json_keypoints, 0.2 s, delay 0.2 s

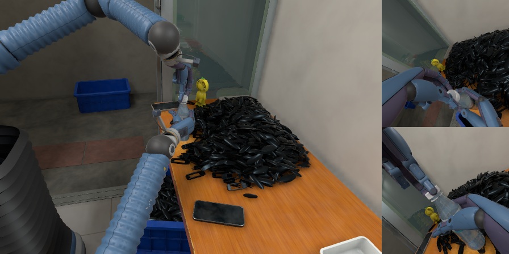R 760 82 167, -3 100 -8, 100 3 3, 22, tips 14 22 147, 22 63 140, 6 54 142, -11 63 137. L 770 41 254, 1 -1 -100, -58 -82 0, 27, tips 16 -23 145, 24 -65 142, 6 -63 142, -9 -35 58. Camera 595 -706 617, 23 81 -54, 97 -24 5
{"right": {"points": [763.3, -37.6, 176.2, 738.7, 81.3, 166.1, 780.7, 82.7, 167.3], "thumb": [14.2, 21.6, 146.7], "index": [22.0, 62.9, 140.4], "middle": [5.8, 54.4, 142.1], "ring": [-10.8, 63.2, 137.3]}, "left": {"points": [768.7, 42.2, 374.5, 756.5, 21.8, 254.5, 783.6, 60.0, 254.4], "thumb": [16.0, -22.5, 144.8], "index": [24.1, -65.4, 142.0], "middle": [6.1, -63.4, 142.2], "ring": [-8.7, -35.4, 57.5]}}

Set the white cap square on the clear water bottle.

{"right": {"points": [762.7, -37.6, 177.9, 745.3, 81.4, 167.2, 772.8, 82.3, 168.0], "thumb": [15.9, 42.1, 145.2], "index": [21.2, 51.4, 137.5], "middle": [5.8, 50.8, 140.9], "ring": [-10.2, 56.9, 135.0]}, "left": {"points": [768.5, 44.2, 373.4, 756.0, 35.4, 253.3, 783.5, 51.5, 253.5], "thumb": [17.5, -42.9, 144.1], "index": [22.3, -54.9, 138.7], "middle": [6.0, -54.2, 139.0], "ring": [-8.7, -34.5, 58.0]}}
